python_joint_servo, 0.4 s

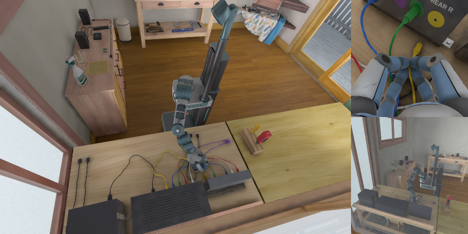R joints -66 -3 46 93 -37 10 94, 126 705 36, -42 57 -71, 87 2 -50, 8, tips 0 -13 158, 13 0 158, 0 14 158, -14 0 158. Torso joints 557. Base. Camera 440 966 1083, -18 -54 -82, -97 22 7
arm.servo_j([-1.145, -0.060, 0.804, 1.629, -0.649, 0.175, 1.646])
arm.gripper.move(0.008)
arm.move_thumb(0.000, -0.013, 0.158)
arm.move_index(0.013, 0.000, 0.158)
arm.move_middle(0.000, 0.014, 0.158)
arm.move_ring(-0.014, 0.000, 0.158)
torso.move(0.557)
base.move(0.000, 0.000, 0.000)

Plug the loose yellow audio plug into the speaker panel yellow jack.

arm.gripper.move(0.000)
arm.move_thumb(0.000, -0.005, 0.157)
arm.move_index(0.004, 0.000, 0.157)
arm.move_middle(0.000, 0.005, 0.157)
arm.move_ring(-0.005, 0.000, 0.157)
